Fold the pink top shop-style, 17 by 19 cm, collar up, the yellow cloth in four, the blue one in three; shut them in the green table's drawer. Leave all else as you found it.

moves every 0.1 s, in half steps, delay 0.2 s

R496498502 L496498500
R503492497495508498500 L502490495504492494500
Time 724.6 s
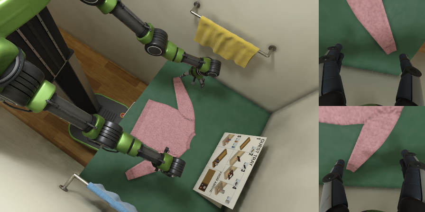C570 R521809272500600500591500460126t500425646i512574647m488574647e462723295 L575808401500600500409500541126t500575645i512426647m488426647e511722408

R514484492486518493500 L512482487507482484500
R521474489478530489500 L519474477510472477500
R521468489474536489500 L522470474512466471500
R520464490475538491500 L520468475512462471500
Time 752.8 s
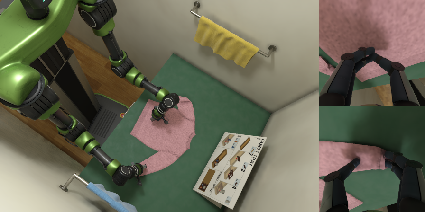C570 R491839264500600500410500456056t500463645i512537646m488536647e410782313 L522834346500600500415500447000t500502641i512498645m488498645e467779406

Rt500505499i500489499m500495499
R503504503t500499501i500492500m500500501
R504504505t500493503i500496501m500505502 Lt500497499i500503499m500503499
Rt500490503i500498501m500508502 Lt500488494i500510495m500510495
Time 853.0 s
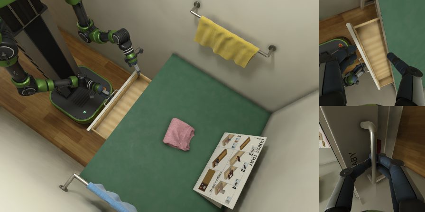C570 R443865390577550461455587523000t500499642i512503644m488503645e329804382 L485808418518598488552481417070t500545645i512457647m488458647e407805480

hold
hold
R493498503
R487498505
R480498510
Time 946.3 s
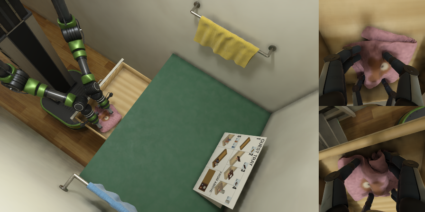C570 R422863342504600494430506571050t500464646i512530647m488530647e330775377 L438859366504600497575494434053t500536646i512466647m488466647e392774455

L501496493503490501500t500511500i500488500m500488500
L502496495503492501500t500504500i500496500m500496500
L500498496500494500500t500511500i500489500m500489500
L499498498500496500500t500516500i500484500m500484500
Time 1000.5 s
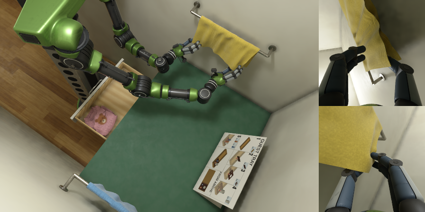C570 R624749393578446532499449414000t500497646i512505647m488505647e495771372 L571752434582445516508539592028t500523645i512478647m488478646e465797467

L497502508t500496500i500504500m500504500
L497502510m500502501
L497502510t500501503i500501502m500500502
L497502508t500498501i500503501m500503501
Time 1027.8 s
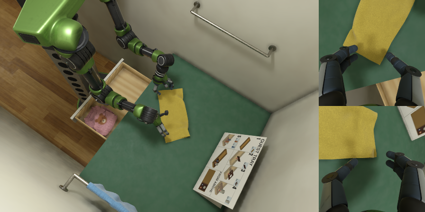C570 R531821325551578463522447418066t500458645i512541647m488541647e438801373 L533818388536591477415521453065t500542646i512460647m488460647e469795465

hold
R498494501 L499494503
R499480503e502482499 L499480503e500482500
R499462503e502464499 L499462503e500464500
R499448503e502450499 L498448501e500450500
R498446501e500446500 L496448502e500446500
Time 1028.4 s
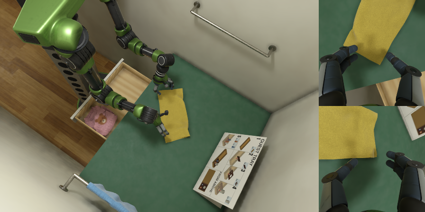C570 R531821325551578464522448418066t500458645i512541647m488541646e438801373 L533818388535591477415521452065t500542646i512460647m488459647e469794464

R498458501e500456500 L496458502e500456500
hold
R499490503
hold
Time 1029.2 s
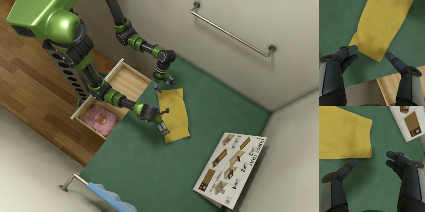C570 R531811325551578464522448418066t500458645i512541647m488541646e438791373 L533808388535591477415521452065t500542646i512460647m488459647e469785464

R505498507 L501498508 B500500496
R509498511500498500500 L503498512500496500500 B500501494
R513498516500496500500 L504498516500496500500 B500501492
R517498521500494500500 L506498521500496500500 B500501490
R521498524499494498500 L510498524500494500500 B499501488
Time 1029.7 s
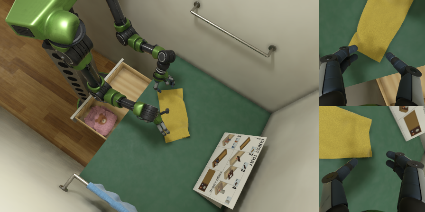C570 R531811325551578464521448418066t500458645i512541647m488541646e438791372 L533808388535591477415521452065t500542646i512460647m488459647e470785464

R525498524499494498500 L511498526500494500500 B499501487
R528496527500492500500 L512498530499492498500 B500502485
R533496532500492500500 L512498534500492500500 B500502483
R537498537500490500500 L515500537500490500500 B499502481
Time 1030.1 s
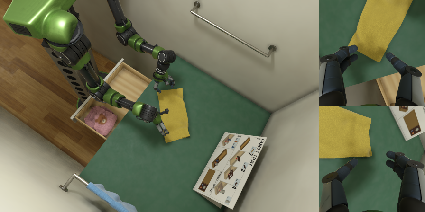C570 R530811324551578463521447418066t500458645i512541647m488541646e437791372 L533808387535591477415521452065t500542646i512460647m488459647e470786464

R538498541500490500500 L516500539500490500500 B499502480
R538498541500488500500 L516498539500488500500 B500502479
R541496542500488500500 L517498543500488500500 B500502479
R543498543500488500500 L520500544500488500500 B499502478
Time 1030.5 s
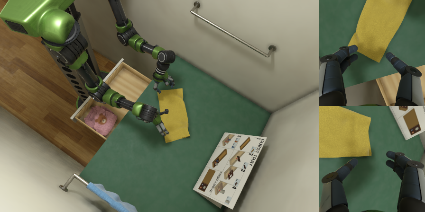C570 R530811324551578463521447417066t500458645i512541647m488541646e436791371 L533808387535591477414521453065t500542646i512460647m488459647e471787465

R546498544500488500500 L519498546500488500500 B499502477
R545498547499488498500 L519498546499488498500 B500502476
R545498547499488498500 L519498546499488498500 B500502477
R547500546500488500500 L521500546500488500500 B499503477
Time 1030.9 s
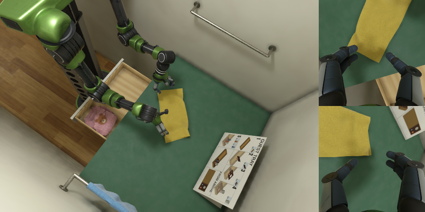C570 R529811323551578463520447418066t500458645i512541647m488541646e435790370 L532808387535591477414521453065t500542646i512460647m488459647e472788465

R547498546500488500500 L521498546500488500500 B499503477
R544498545500488500500 L518498544500488500500 B500502477
R543498543500488500500 L518498544500488500500 B500502478
R542498539502488499500 L517500541500488500500 B499502479
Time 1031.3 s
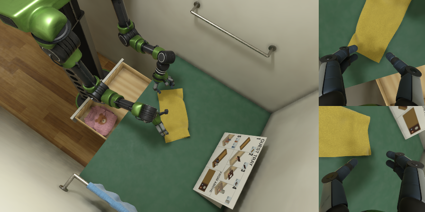C570 R529811323551578462520447418066t500458645i512541647m488541646e434789370 L532808387535591476414521453065t500542646i512460647m488459647e473789465

R542498539502488499500 L517498541500488500500 B499502480
R537498539500490500500 L516498539500490500500 B500502481
R534498536500490500500 L514500535502490499500 B500502483
R533498532499492498500 L515500533502492499500 B499501485
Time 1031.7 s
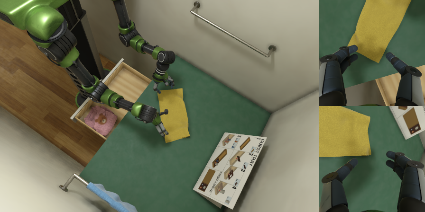C570 R529811323551578463520448417066t500458645i512541647m488541646e434788370 L532808386535591476414521453065t500542646i512460647m488459647e474789465

R529498529499492498500 L512498530500492500500 B499501486
R525498524500492500500 L511498526500494500500 B500501487
R522498521500494500500 L506498521500494500500 B500501489
R518498518500496500500 L508500519 B500501492
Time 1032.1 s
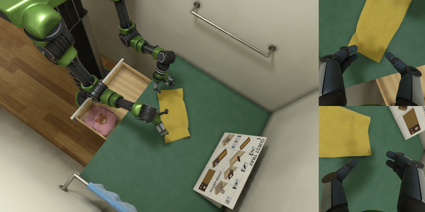C570 R529811324551578463520447418066t500458645i512541647m488541646e433787370 L532808387535591477414521453065t500542646i512460647m488459647e474790465

R514498514500496500500 L506500515500496500500 B500501494
R509498511 L503498512 B500501496
hold
R500498504
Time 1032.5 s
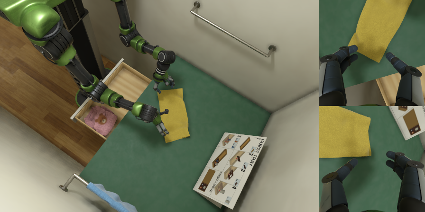C570 R530811324551578463521447418066t500458645i512541647m488541646e433786370 L533808387535591477414521453065t500542646i512460647m488459647e475790465

hold
hold
L500498500500498500500
R499500503501500502500t500501500i500499500m500499500 L502498499t500499500i500501500m500501500
R499502507503502503500 L506498498499494503500
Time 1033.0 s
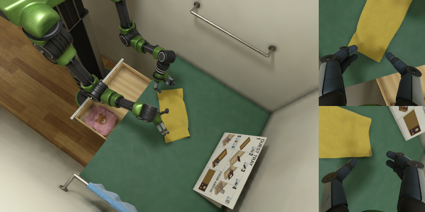C570 R530811324551578463521447418066t500458645i512541647m488541646e434786370 L533808387535591477414521452065t500542646i512460647m488459647e474790466

R499502509 L511500495500490504500
R499504513506502504500i500499500m500499500 L517500493499486507500
R500504515507502506500t500501500 L520500492499484507500
R499506518510504509500t500505500i500497500m500497500 L526500489497480508500t500499500m500501500
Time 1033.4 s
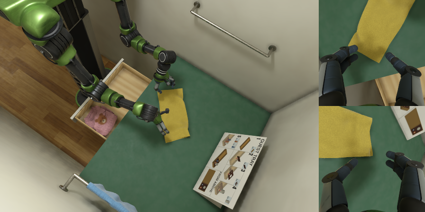C570 R530812325550579464521449417065t500459645i512540647m488540647e434786370 L534808387534591478416519449064t500541646i512460647m488460647e475790465

R500508522511506511500t500501500i500499500m500499500 L529500486497476510500
R501510523513506510500t500504500i500497500m500497500 L533502485498472512500t500496500i500503500m500503500
R502510525513506512500t500499500i500499500m500499500 L534504482498470512500t500499500i500501500m500501500
R500512526513506512500 L533506480498468512500t500496500i500503500m500503500
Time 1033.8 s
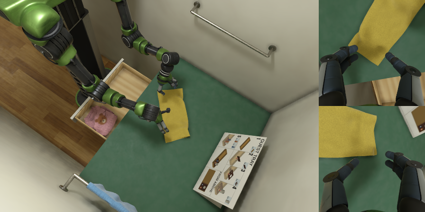C570 R530813328545583467521455413061t500461645i512539647m488539647e436785369 L538809385532593481422514439063t500540646i512460647m488461647e478789463

R500512526513506512500 L533506480496468512500t500501500i500501500m500501500
R500514526513506512500 L533508480497468514500m500501500
R502514525513506512500 L533510480497468514500m500499500
R502514525513506512500 L533510480497468514500
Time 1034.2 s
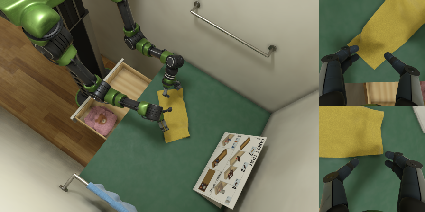C570 R530816332538588473521463410060t500461645i512538647m488538647e438784369 L544810381528595486433508426059t500538646i512462647m488463647e482787459

R501516528515506509500 L532510478498468512500
R501516528515508509500 L530510479498468512500
R502516527513508510500 L530512479496468512500
R502514527511506511500 L528512478496468512500
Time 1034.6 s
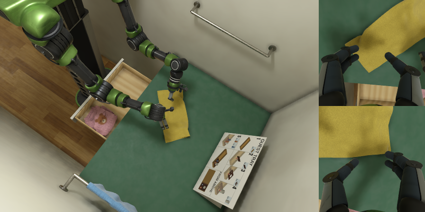C570 R531818336532592478520470407060t500461645i512538647m488538647e441783368 L549812378523597489446503416060t500539646i512462647m488462647e487785456

R502516527511506511500 L528514478496468512500
R501516530509504511500 L528514478496470512500
R504516531509504511500 L528516478499470513500
R505516535508504514500 L528516478498470512500
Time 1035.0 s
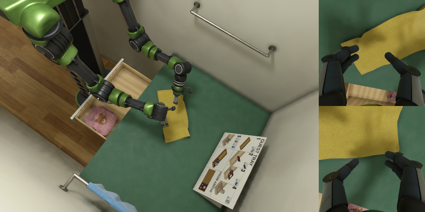C570 R531822341525595484517479404060t500461645i512538647m488538647e443782368 L555814374517598492464498407060t500539646i512462647m488462647e490783453

R505516535510504513500 L527518476500470511500
R504518535510504513500 L528520473502472510500
R503518533508502514500 L527522470504474509500
R504518531508502514500 L527524465504476509500
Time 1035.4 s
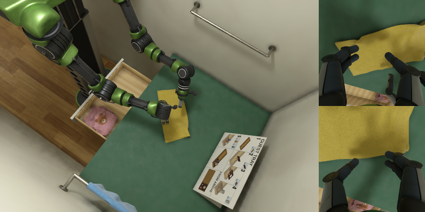C570 R532825346517598488517485402060t500461645i512538647m488538647e446780369 L559818370511599494481496402060t500539646i512462647m488462647e494781449

R503520529508502514500 L524528464503476507500
R504522526510504513500 L522532465505476507500
R503522523509504511500 L519536468505476507500
R503524518507504512500 L517538472504476509500
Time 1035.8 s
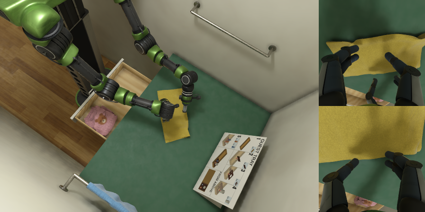C570 R533828351510599492516491402060t500461645i512538647m488538647e450779369 L563822365506600497493498400060t500539646i512462647m488462647e499776444

R501526513507504512500 L512540478504476509500
R501526508506504509500 L507540486502480506500
R500526504 L502540495502486504500
R496526502 L498540501
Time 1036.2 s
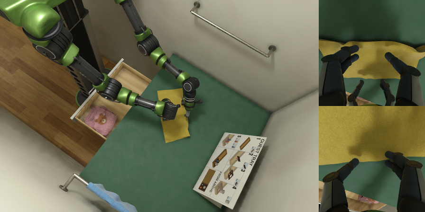C570 R533832354503600497515496401060t500461645i512538647m488538647e453776368 L566828360501600501507501400060t500539646i512462647m488462647e503771438

R496524502 L498538501
R498522501500500500500 L498532501
R498518501 L498528501
R500512500 L498520501
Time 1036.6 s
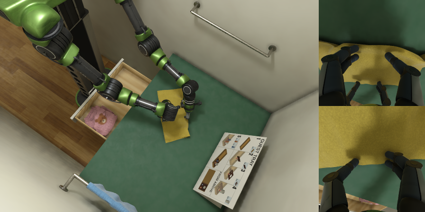C570 R533837355500600498513498401060t500461645i512538647m488538647e454775368 L567836359499600502514502401060t500539646i512462647m488462647e504769437

R498508501 L499514503
hold
hold
hold
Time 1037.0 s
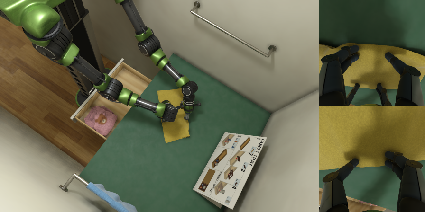C570 R534839354500600498513498401060t500460645i512538647m488538646e455775368 L567839359500600502514502401060t500539646i512462647m488462647e504769436

Lt500497500i500502500m500502500
Rt500507500i500495500m500495500 Lt500493499i500505499m500505499
Rt500513498i500490499m500490499 L498502501t500486498i500510499m500510499
Rt500518497i500486498m500486498 Lt500483496i500514498m500514498
Ri500488498 Lt500488498i500511499m500511499
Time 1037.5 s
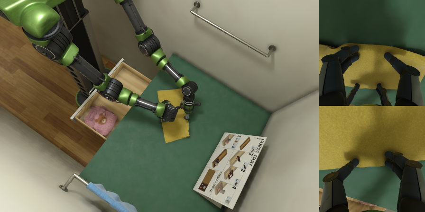C570 R534839354500600498513498401060t500461645i512537647m488538646e455775368 L567839359500600501514502401058t500538645i512463647m488463646e505769436

Rt500507499i500492499 L496500502t500495500
Rt500501500i500497500m500496500 Lt500500501i500503500
Rt500495502i500503501m500502501 L496500502t500505502i500498501m500498501
Rt500490503i500508502m500507502 Lt500510502i500493501m500494501
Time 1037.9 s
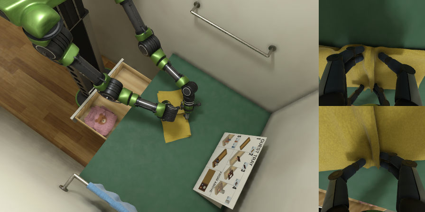C570 R534839354500600498513498401031t500478643i512525645m488526645e455775368 L567840359500600502514502401032t500523643i512475645m488474645e505769436

R498500501t500489503i500509502m500508502 Lt500511502i500491502m500492502
Rt500490502i500509501m500509502 Lt500511501i500491501m500492501
Rt500491501i500507500m500507501 Lt500509501i500493501m500493501
Rt500492501i500506500m500507501 Lt500507501i500494501m500494501
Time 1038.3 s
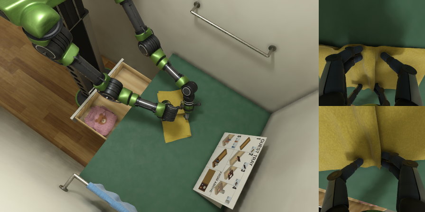C570 R534839355500600498513498401043t500470645i512530647m488530646e455775368 L567839359500600501514501401043t500530645i512470646m488470646e504769436

Rt500493500 Li500494501
Rt500502500i500499500m500499500 Lt500498500i500501500m500501500
Rt500509498i500492499m500493499 Lt500489498i500508499m500508499
Rt500517496i500486498m500487498 Lt500481495i500515497m500514497
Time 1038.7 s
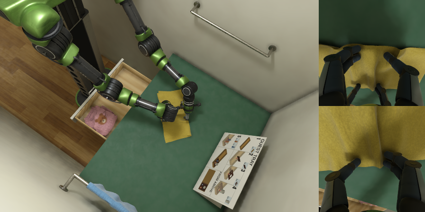C570 R534839354500600498513498401053t500465645i512536647m488533647e455775368 L567839359500600501513501401053t500537646i512467647m488466647e504768436

Rt500523493i500482496m500482496 Lt500478494i500518496m500517496
Rt500517495i500486497m500485497 Lt500485496m500514497
Rt500507499i500493499m500491499 Lt500495500i500507500m500507500
Rt500500502i500498501m500497501 L498498501t500501502i500502501
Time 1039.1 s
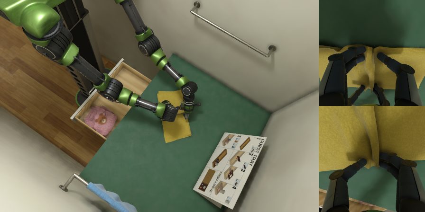C570 R534839354500600498513498401021t500483641i512521644m488521644e455775368 L567840359500600502514502401020t500517641i512481644m488480644e504769436

R498498501t500495504i500502502m500502502 Lt500504503i500498502m500498502
Rt500490504i500506502m500507502 Lt500508503i500493502m500494502
Rt500487503i500508502m500510502 Lt500511503i500490502m500491502
Rt500488503i500508502m500510502 Li500490502m500490502
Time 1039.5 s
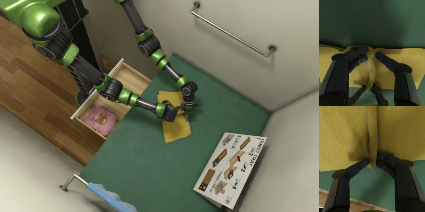C570 R534839354500600498513498401016t500485642i512518645m488517645e455775368 L567840359500600501514501401017t500517643i512483645m488483645e504769436

Rt500489502i500507501m500509502 Lt500508502i500491502m500491502
Rt500492502i500506501m500508502 Lt500506501i500493501m500492501
Rt500493502 Lt500505501i500493501m500493501
Rt500497501i500502501m500503501 Lt500501500i500498500m500498500
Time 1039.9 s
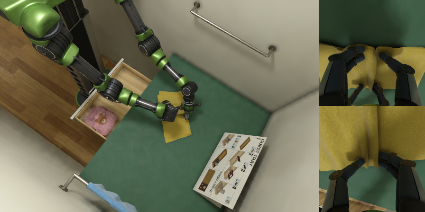C570 R534839354500600498513498401033t500475645i512525646m488524646e455775368 L567839359500600501514501401033t500526645i512476646m488476646e504768436

Rt500506498i500494499m500496499 Lt500494499i500505500m500504500
Rt500514495i500488497m500489497 Lt500487496i500511498m500511498
Rt500520493i500484495m500485495 Lt500480493i500516496m500516496
Rm500487497 L498502501i500514496m500514496
Rt500506499i500494499m500494499 Lt500494499i500507499m500507499
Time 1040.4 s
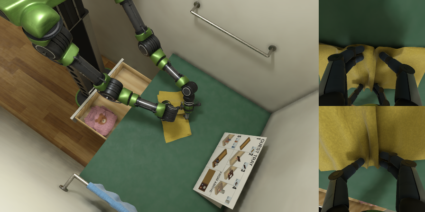C570 R534839354500600498513498401030t500477644i512524646m488523646e455775368 L567839359500600502514502401030t500523644i512476646m488475646e505768436

Rt500498503i500499502m500499502 Lt500501502i500501500m500501501
Rt500496503i500502502m500501502 Lt500503503i500499501
R498498501t500493503i500504502m500504502 Lt500506504i500496502m500496502
Rt500490503i500507502m500508502 Lt500510503i500493502m500493502
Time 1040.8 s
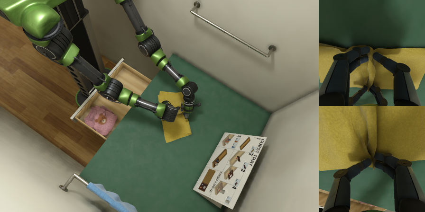C570 R534840354500600498513498401006t500490641i512513643m488513643e455775368 L567840359500600501514502401007t500511641i512487644m488486644e504769436

Rt500490503i500507502m500509502 Lt500510503i500492502m500493502
Rt500491503i500506502m500509502 Lt500510503i500493502m500493502
Rt500492503i500505501m500507502 Lt500509502i500494501m500494501
Rt500499501i500499500m500500501 Lt500504502i500499501m500499501
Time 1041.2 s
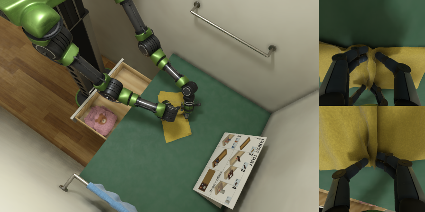C570 R534839354500600498513498401016t500483643i512518645m488516645e455775368 L567839359500600501514501401016t500516644i512483645m488483645e504768436

Rt500505499i500495499m500494499 Lt500502501m500499500
Rt500510496i500490497m500490497 Lt500496499i500504499m500504499
Rt500511496i500491497m500490497 Lt500492497i500507498m500507498
Rt500514494i500488496m500488496 Lt500486495i500512496m500512497
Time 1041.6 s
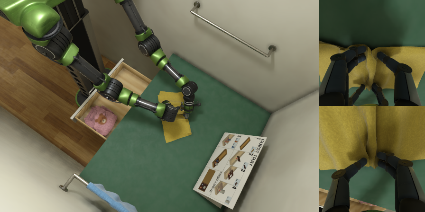C570 R534839354500600498513498401023t500480645i512520646m488520646e455775367 L567839359500600501514501401024t500520645i512479647m488479646e505768436

Rt500509497i500492498 L498502501t500481492i500516495m500515495
R498498501t500511496i500490497m500489497 Lt500482492i500516494m500515495
Rt500509497 Li500513495m500513495
Rt500508498i500493498m500492498 Lt500489496i500510497m500510497
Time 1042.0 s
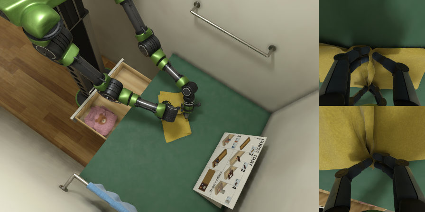C570 R534840354500600498513498401001t500492640i512510643m488511643e455775368 L567840359500600501514502401004t500509641i512488644m488488644e505768436

Rt500511495i500489496m500489496 Lt500486494i500512496m500512496
Lt500485493i500513495m500513495
Rt500515493i500487495m500486494 Lt500484492m500514494
Rt500515492i500486494m500485494 Li500514494
Rt500516492 L498500501
hold
Rm500485493
Ri500486494
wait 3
Rm500484493
hold
Ri500485493
hold
Rt500517491
Rt500516492m500485493 Li500513494
Rt500511495i500491496m500490495 Lt500490496i500508497m500509497
Rt500499501i500501500m500500499 Lt500502501i500499500m500499500
Rt500491503i500507501m500507501 Lt500510504i500492502m500493502
R498502501t500489504i500508502m500508502 Lt500512504i500491502m500492502
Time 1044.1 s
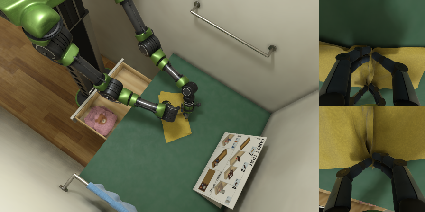C570 R534839354500600498513498401000t500492642i512509645m488509645e455775367 L567839358500600501513501401002t500508642i512490645m488489644e505768436

Rt500488504i500508502m500508502 Lt500513504i500491502m500492502
Rt500490503m500507502 Lt500511503i500493502m500493502
Rt500491503m500506502 Lt500510502i500495501
Rt500489502i500505500m500507501 Lt500511502i500494501m500494501
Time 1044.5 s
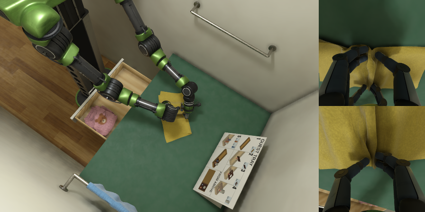C570 R534839354500600498513498401014t500485645i512516646m488515646e455775367 L567839358500600501514501401017t500516645i512482646m488482646e505768436

Rt500489502i500503500m500507501 Lt500510501i500494500
Rt500489502i500501500
Lt500507501i500497500
Rt500490501i500502500m500505500 Lt500508501i500498500m500495500
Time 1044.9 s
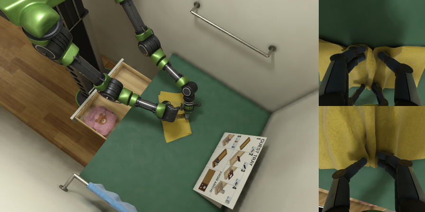C570 R534839354500600498513498401023t500480645i512520647m488520647e455775367 L567839358500600501514501401028t500523646i512478647m488478647e505768436

Ri500502500 Lt500507501i500499500
Rt500489501i500504500m500506500 Lt500509501i500497500m500493500
Rt500490501 Li500498500
Rt500489501i500505500m500506500 Lt500510501i500497500m500493500
Lt500508500
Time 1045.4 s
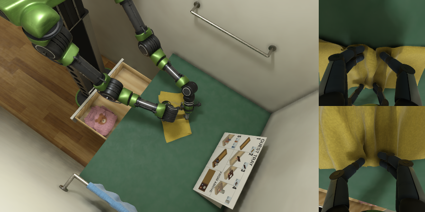C570 R534839354500600498513498401031t500475645i512521647m488525647e455775367 L567839358500600501514501401035t500527646i512475647m488474647e505768436

Rt500489500i500505500m500506500 Lt500510500i500496500m500493500
hold
Rt500489500i500505500m500506500 Lt500509500i500494500m500494500
R497504503 Li500494500
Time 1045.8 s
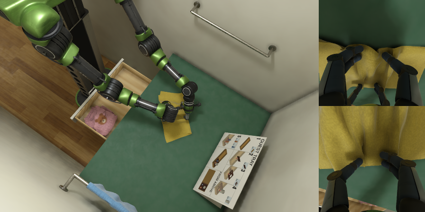C570 R534839354500600498513498401042t500469645i512526647m488530647e455775367 L567839358500600501514501401046t500533645i512473647m488468647e505768436

Rt500491500i500505500m500506500 Lt500508500i500491500m500493500
Rm500505500 Lt500505500i500491500
Rt500493501i500506500m500507500 Lt500505500i500489500m500492500
Ri500506500 Li500491500
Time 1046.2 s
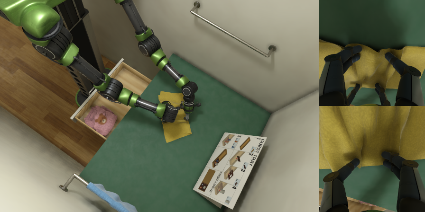C570 R534839354500600499513499401054t500462645i512531647m488534646e455775367 L567839358500600501513501401057t500540645i512468646m488464646e505768436

Rt500494501i500508500m500507500 Lt500507500i500490500m500492500
Rt500495500i500504500 Li500492500
Rt500497500i500499500m500501500
Rt500506499i500492499m500493500 Lt500502500i500498500m500498500
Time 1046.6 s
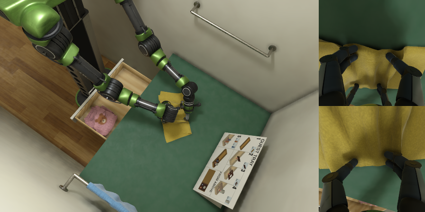C570 R534839354500600499513499401064t500458646i512537647m488540646e455775367 L567839358500600501514501401066t500542645i512459646m488459646e505768436

Rt500515498i500487498m500487499 Lt500494500i500505500m500505500
Rt500523496i500483497m500482498 Lt500487499i500511500m500510500
Rt500518497i500488498m500486498 Lt500483498i500513499m500513499
Rt500509499i500492499m500491499 Lt500487498
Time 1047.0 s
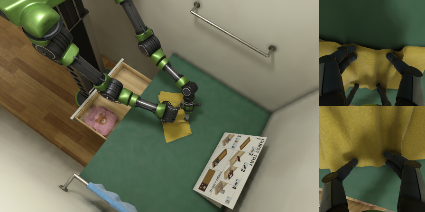C570 R534839354500600499513499401057t500461645i512532646m488538646e455775367 L567839358500600501514501401068t500542645i512457646m488458646e505768436

Rt500502501i500496501m500495500 Lt500493500i500508500m500508500
Rt500499502m500497501 Li500506500m500506500
Rt500498502i500499501 Lt500500501i500504500m500504500
Li500504500m500503500
